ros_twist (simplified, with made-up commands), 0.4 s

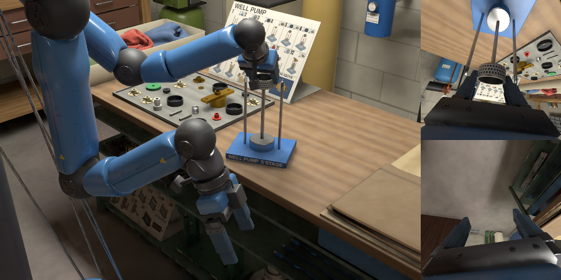R 293 -495 133, 24 -27 -93, 75 66 0, 94. L 636 -51 244, 50 45 -74, -67 75 0, 57. Base. Camera -105 -1170 794, 40 78 -49, 89 -46 -2

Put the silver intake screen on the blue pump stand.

right_twist: {linear: {x: 0.000, y: 0.000, z: 0.000}, angular: {x: 0.00, y: 0.00, z: 0.00}}
right_gripper: {position: 0.094}
left_twist: {linear: {x: 0.000, y: -0.004, z: -0.021}, angular: {x: 0.00, y: 0.00, z: 0.00}}
left_gripper: {position: 0.052}
cmd_vel: {linear: {x: 0.000, y: 0.000}, angular: {z: 0.000}}
